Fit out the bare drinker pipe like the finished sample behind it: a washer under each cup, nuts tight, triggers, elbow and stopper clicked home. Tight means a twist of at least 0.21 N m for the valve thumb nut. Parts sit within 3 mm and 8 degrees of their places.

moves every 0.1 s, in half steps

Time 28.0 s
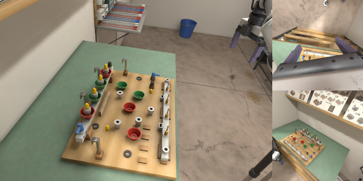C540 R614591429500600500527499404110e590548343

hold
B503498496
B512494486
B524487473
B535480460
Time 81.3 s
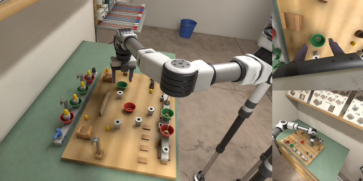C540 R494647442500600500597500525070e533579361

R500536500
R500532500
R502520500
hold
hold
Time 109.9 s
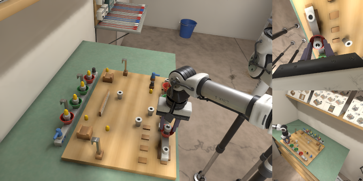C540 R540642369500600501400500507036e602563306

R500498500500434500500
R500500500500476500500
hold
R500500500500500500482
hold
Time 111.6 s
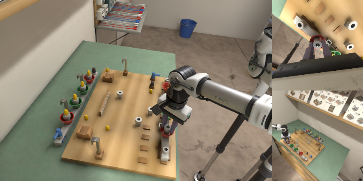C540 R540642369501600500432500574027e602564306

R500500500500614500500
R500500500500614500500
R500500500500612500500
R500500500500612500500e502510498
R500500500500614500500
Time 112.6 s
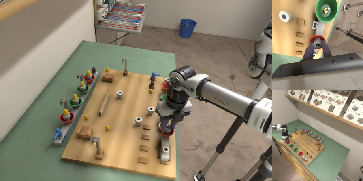C540 R540642369500600500597499523027e602567305

R500500502500612500500
R500500500500612500500
R500500500500614500500
R502500500500614500500e502508498
R502500500500614500500
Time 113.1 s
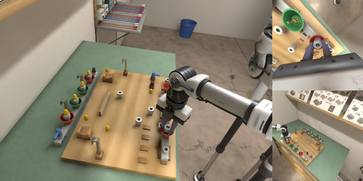C540 R540642369500600501569500428027e602569305

R500500500500614500500
R500500500498614498500
R500500500498606500510e498504500
R500500500500566500509
R500500500500526500500
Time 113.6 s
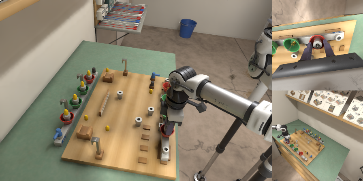C540 R540642369501600501494501400037e602570305

hold
R500500500498492500500
R500500500500452500500
R500500500500412500500
R500500500500390500500
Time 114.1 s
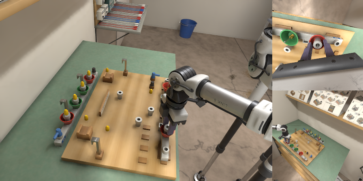C540 R540642369501600500536500407036e602569305

R500500500500386500500
R500500500500386500500e500500500
R500500500500388500500
R500500500500388500500
R500500500500386500500
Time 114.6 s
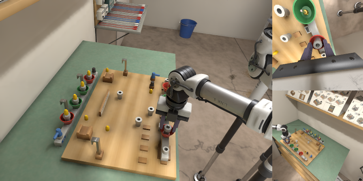C540 R540642369501600500599499484036e602568305

R500500500500386500500
R500500500500386500500e502500498
R500500500500386500500
R500500500500386500500
R500500500500388500500
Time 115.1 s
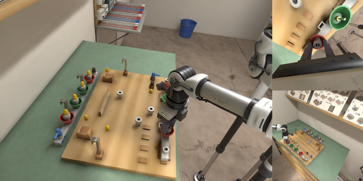C540 R540642369501600501563499577036e602567305

R500500500500388500500
R500500500500386500500e500500500
R500500500500386500500
R500500500500386500500
R500500500498386500500
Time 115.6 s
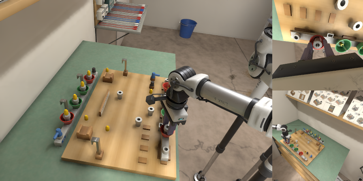C540 R540642369501600501465500594036e602566305

R500500500498388500500
R500500500500388500500
R500500500500386502500
R500500500500386500500e500500500
R500500500500388500500
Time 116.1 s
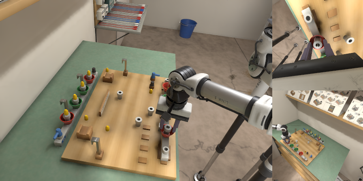C540 R540642369501600501402501517036e602564305

R500500500500394500500
R500500500500432500500
hold
hold
R500500500500500500482
hold
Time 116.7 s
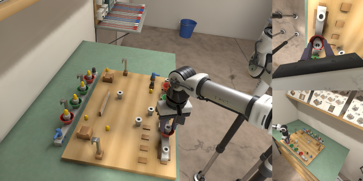C540 R540642369501600501403501477036e602564306

hold
hold
hold
hold
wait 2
R500500500500546500500
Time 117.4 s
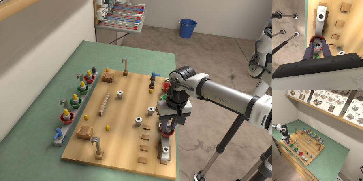C540 R540642369501600501403501477026e602564306

R500500500500592500500
R500500500500612500500
R500500500500614500500e502508498
R500500500500614500500
R500500500500614500500
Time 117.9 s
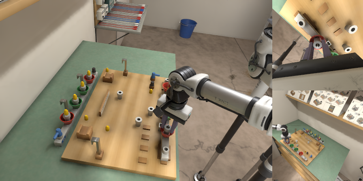C540 R540642369501600501425500566026e602565305

R500500500500614500500
R500500500500614500500e500510498
R500500500500612500500
R500500500500612500500
R500500500500614500500
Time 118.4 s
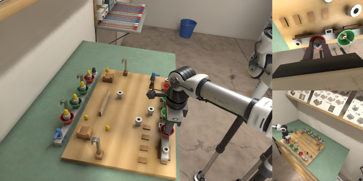C540 R540642369501600501519499598026e602566305

R500500500500614500500
R500500500500614500500e500512498
R500500500500614500500
R500500500500614500500
R500500500500614500500
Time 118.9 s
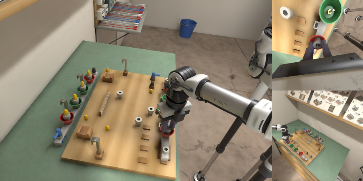C540 R540642369501600500595499533026e602568305

R500500500500614500500
R500500500500612500500
R500500500500612500500e502508498
R500500500500614500500
R500500500500614500500
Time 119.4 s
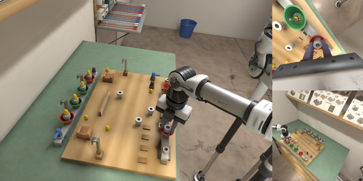C540 R540642369501600500576500435026e602569305

R500500500500614500500
R500500500500616500500
R500500500500610500500e500508500
R502500500500570500500
hold
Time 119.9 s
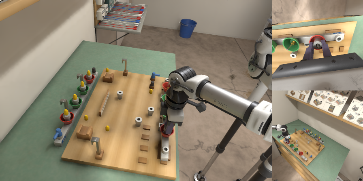C540 R540642369500600501496501400026e602570305

R500500500
hold
R500500500500502500512
hold
hold
hold
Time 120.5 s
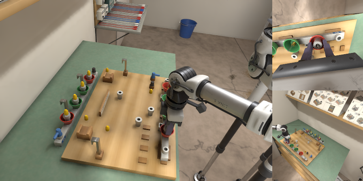C540 R540642369500600501494501400038e602570305

hold
hold
R500470500
R498444502500494500504
R489444507500474500500
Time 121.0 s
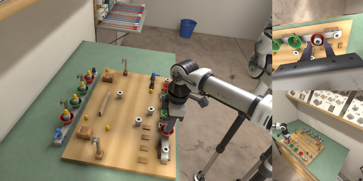C540 R540635369500600501498501400038e603567305

R480462512500454498500
R472482517500436498500
R465494518500424500500
R465504520500418500500
R465508520500418500500
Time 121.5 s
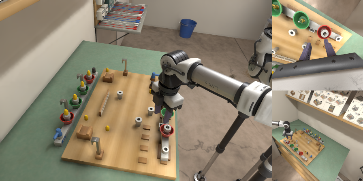C540 R532632374501600501558500419042e594561308

R465514520500418500500
R467516520500416502500
R467518520500416502500
R467520520500418500500
R465520520500418500500
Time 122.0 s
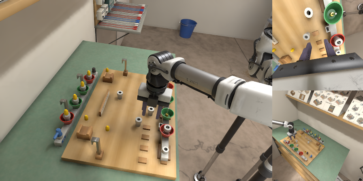C540 R523637379501600500598499482042e583560312

R465522520500418502500
R467524520500418502500
R467526520500420500500
R472530517502432500500
R478530513502448500500
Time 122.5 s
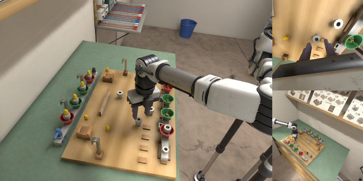C540 R515644384501600501587499548042e572561317

R489518507500470500500
hold
hold
hold
R502510500
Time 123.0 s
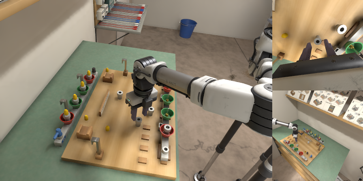C540 R514645385501600500583499556042e570562318

R502520500
R502528500
R500528500
R500520500
hold
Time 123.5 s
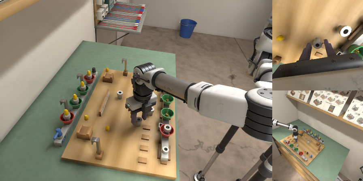C540 R514651385501600500583499556042e569565318

hold
R500500500500500502476
hold
R500500498500500500500
hold
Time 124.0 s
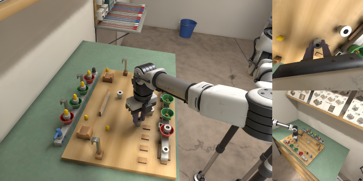C540 R514651384500600500583499556025e569565318

R500500500
hold
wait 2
R506480501500484500500
R514460504500464500500
R524454505500444500500
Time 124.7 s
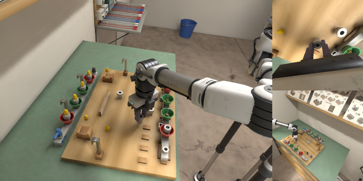C540 R516646385500600500572500569025e571563318

R531460508500428500500
R533466508500420500500
R533470508500418500500
R533472506500416500500
R535474508502416500500e520474499
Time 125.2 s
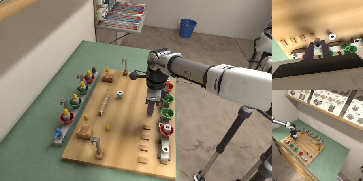C540 R525637387500600500506500600025e576553317

R535474508502416500500e519502490
R533476506500416498500e518508488
R533476508500418498500e517490494
R533476508500418500500e517494494
R533478508500416500500e517504490
